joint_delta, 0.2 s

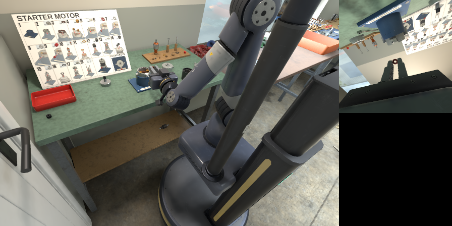R joints -67 16 130 -106 80 -28, 372 199 970, 100 -8 1, 8 99 8, 15. Torso joints 353. Base. Camera -227 519 1353, 59 -43 -69, -51 -85 9

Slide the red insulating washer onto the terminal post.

R477563543446514566494
